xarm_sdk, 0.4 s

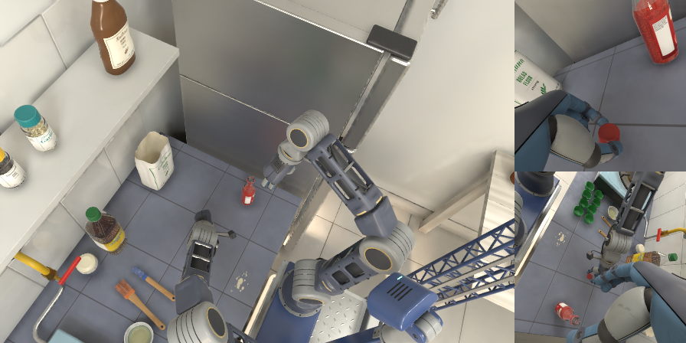R 412 -274 1119, -9 -40 -91, 45 80 -39, 64, tips 12 1 105, 20 77 106, 6 77 105, -9 34 56. L 578 -181 768, -14 -14 -98, -67 74 0, 13, tips 13 -21 104, 14 -56 105, 5 -38 53, -9 -36 48. Camera 352 223 2022, 12 -47 -88, -90 -43 10
right.set_servo_cartesian([411.8, -273.5, 1119.1, -156.8, 6.0, 153.2])
right.set_gripper_position(672)
right.move_thumb(12.4, 0.8, 104.7)
right.move_index(20.2, 77.1, 105.6)
right.move_middle(5.7, 77.2, 105.4)
right.move_ring(-8.6, 33.6, 55.7)
left.set_servo_cartesian([577.5, -181.1, 768.5, -179.7, -11.3, -137.7])
left.set_gripper_position(136)
left.move_thumb(12.8, -21.4, 104.3)
left.move_index(13.5, -56.0, 105.1)
left.move_middle(5.4, -37.7, 52.9)
left.move_ring(-8.6, -35.6, 47.7)

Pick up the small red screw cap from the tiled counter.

right.set_servo_cartesian([412.0, -273.3, 1119.1, -156.7, 6.0, 153.2])
right.set_gripper_position(667)
right.move_thumb(12.5, 0.9, 104.7)
right.move_index(20.3, 77.0, 105.6)
right.move_middle(6.0, 76.6, 105.6)
right.move_ring(-8.6, 33.6, 55.0)
left.set_servo_cartesian([594.8, -178.6, 759.2, -179.8, -28.4, -134.8])
left.set_gripper_position(0)
left.move_thumb(13.6, -34.2, 100.7)
left.move_index(15.0, -43.3, 101.3)
left.move_middle(5.5, -37.8, 52.9)
left.move_ring(-8.6, -34.8, 48.1)
